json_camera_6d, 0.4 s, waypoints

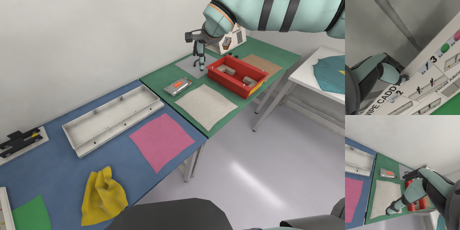R 93 -196 542, 0 64 77, -11 -77 63, 81, tips 13 -10 103, 18 89 104, 3 89 105. L -681 343 307, 19 48 86, 72 -66 21, 0, tips 12 -33 104, 17 -45 106, 2 -45 105. Base. Camera 717, 0 -64 -77
{"right": {"position": [0.093, -0.196, 0.542], "rotation": [-0.994, 0.082, -0.068, -0.106, -0.766, 0.634], "gripper": 0.081, "thumb": [0.013, -0.010, 0.103], "index": [0.018, 0.089, 0.104], "middle": [0.003, 0.089, 0.105]}, "left": {"position": [-0.681, 0.343, 0.307], "rotation": [-0.664, -0.579, 0.472, 0.723, -0.659, 0.208], "gripper": 0.000, "thumb": [0.012, -0.033, 0.104], "index": [0.017, -0.045, 0.106], "middle": [0.002, -0.045, 0.105]}, "base": [0.000, 0.000, 0.000]}

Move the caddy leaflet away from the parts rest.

{"right": {"position": [0.093, -0.196, 0.543], "rotation": [-0.994, 0.082, -0.068, -0.106, -0.766, 0.634], "gripper": 0.081, "thumb": [0.013, -0.010, 0.103], "index": [0.018, 0.089, 0.104], "middle": [0.003, 0.089, 0.105]}, "left": {"position": [-0.680, 0.342, 0.307], "rotation": [-0.663, -0.580, 0.473, 0.724, -0.658, 0.208], "gripper": 0.007, "thumb": [0.012, -0.027, 0.104], "index": [0.017, -0.052, 0.105], "middle": [0.002, -0.052, 0.105]}, "base": [0.000, 0.000, 0.000]}
